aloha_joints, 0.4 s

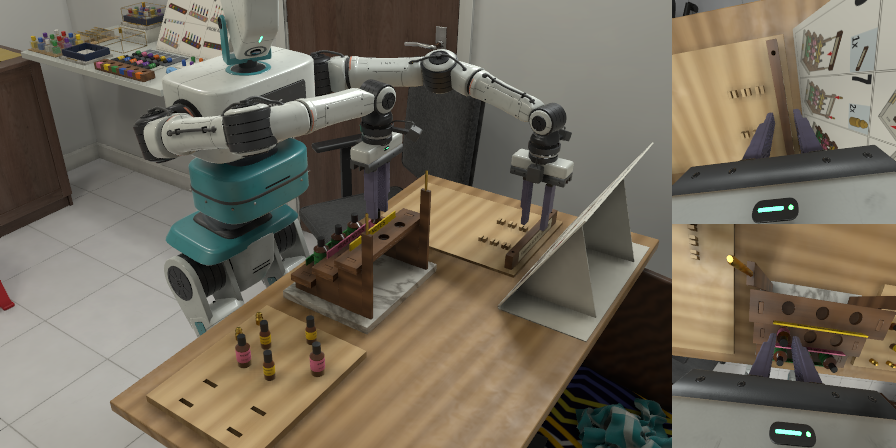R joints 108 5 -96 90 -72 86 -100, 397 50 167, 0 0 -100, 8 -100 0, 30. L joints 97 31 -116 42 111 -80 102, 619 367 72, 0 0 -100, 100 7 0, 36. Torso joints 344. Base. Camera 1242 -1005 922, -58 64 -51, 75 66 -3
[1.697, 0.544, -2.021, 0.733, 1.929, -1.404, 1.773, 0.28, 1.881, 0.081, -1.672, 1.574, -1.264, 1.498, -1.754, 0.23, 0.344, 0.000, 0.000, 0.000]

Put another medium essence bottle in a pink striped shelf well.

[1.697, 0.545, -2.021, 0.734, 1.929, -1.404, 1.774, 0.28, 1.903, 0.210, -1.650, 1.622, -1.249, 1.550, -1.826, 0.27, 0.344, 0.000, 0.000, 0.000]
